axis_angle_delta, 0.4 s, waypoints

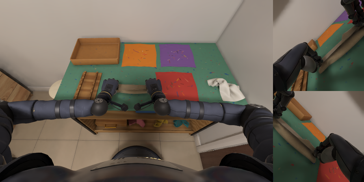R 498 -68 830, 46 1 -89, 87 20 45, 0, tips 15 38 124, 21 48 125, 4 46 125, -13 47 122, -28 49 110. L 497 118 830, 46 1 -89, -87 21 -45, 0, tips 12 -40 122, 21 -45 124, 2 -47 125, -13 -47 121, -27 -49 110. Base. Head 0 58. Camera 119 0 1403, 53 0 -85, 0 -100 0

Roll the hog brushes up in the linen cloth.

right position: -0.2 -0.1 -0.2; rotation: -0.10 -0.99 -0.03 0.4; gripper: 0.0; thumb: 0.4 3.0 -1.4; index: -0.2 -1.8 -0.9; middle: 0.1 -0.8 -0.4; ring: 0.0 0.0 0.0; little: 0.0 0.0 0.0
left position: -0.2 0.0 -0.1; rotation: -0.02 -1.00 -0.05 0.3; thumb: 0.6 -2.5 -1.2; index: -0.2 1.4 -0.7; middle: 0.2 0.8 -0.4; ring: 0.0 0.0 0.0; little: 0.0 0.0 0.0
base: 0.0 0.0 0.0
head: 0.1 0.0
